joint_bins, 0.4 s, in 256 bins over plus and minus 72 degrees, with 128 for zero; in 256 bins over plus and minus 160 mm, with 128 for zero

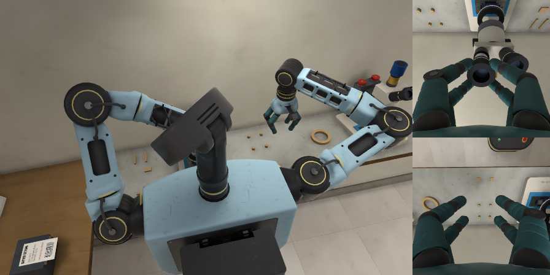R joints 109 77 -92 122 102 -101 -43, 382 -300 1118, 0 0 -100, 0 100 0, 42, tips 18 -29 131, 19 29 131, -19 29 131, -19 -29 131. L joints 148 5 -106 127 91 -70 29, 372 -35 1166, 71 -2 -70, 2 100 -1, 21, tips 19 19 130, 19 -18 130, -19 -18 130, -19 18 130. Torso joints 756. Base. Camera -309 41 1875, 68 -7 -73, -19 -98 -8

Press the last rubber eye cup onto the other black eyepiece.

128 128 128 128 128 128 128 97 128 128 128 128 128 128 128 128 128 128 128 128 127 127 126 128 125 129 130 13 128 128 128 128 128 128 128 128 128 128 128 128 128 128 128 128
